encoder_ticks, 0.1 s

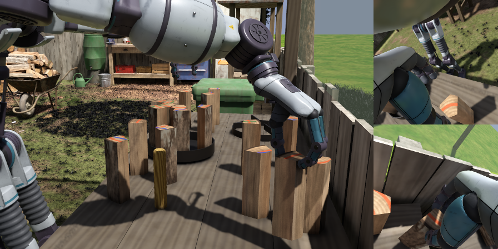R joints 108 57 -113 82 59 -66 83, 805 -533 1075, 0 0 -100, 68 -73 0, 43, tips 21 26 153, 30 90 155, 6 87 154. L joints 87 62 -76 76 114 -114 -122, 597 502 1116, 0 0 -100, 79 61 0, 91, tips 22 -2 153, 30 -113 154, 6 -114 154. Torso joints 559. Base. Camera 563 -1286 1344, 2 97 -26, 100 -2 -1
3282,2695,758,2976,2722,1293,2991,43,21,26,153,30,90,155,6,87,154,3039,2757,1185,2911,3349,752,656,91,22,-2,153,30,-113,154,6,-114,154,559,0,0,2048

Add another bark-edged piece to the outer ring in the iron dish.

3330,2712,773,3010,2746,1258,2937,28,25,60,143,29,66,149,6,75,151,3037,2757,1184,2910,3348,753,655,91,22,-2,153,30,-113,154,6,-114,154,560,0,0,2048
